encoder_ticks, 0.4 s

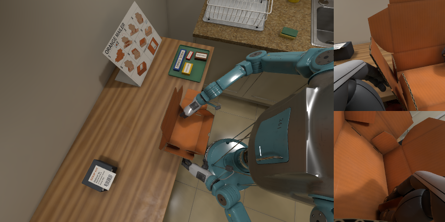R joints 38 34 -60 102 31 -44 2, 486 -78 918, 30 1 -95, 56 81 19, 0, tips 14 43 123, 21 54 125, 5 54 126. L joints -1 50 -33 132 9 -46 80, 374 150 954, 16 -55 -82, -98 -14 -11, 76, tips 15 -1 124, 20 -92 125, 4 -92 125. Torso joints 405. Base. Camera 434 241 1762, 18 -34 -92, -95 -31 -7
2485,2440,1366,3213,2403,1543,2074,0,14,43,123,21,54,125,5,54,126,2037,2617,1667,3550,2146,1524,2957,76,15,-1,124,20,-92,125,4,-92,125,405,0,0,2048

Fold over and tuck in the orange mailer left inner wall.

2485,2436,1359,3194,2412,1548,2066,0,23,78,103,19,26,109,5,36,115,1945,2427,1689,3537,1861,1511,2965,76,15,-2,124,22,-93,125,4,-93,125,406,0,0,2048
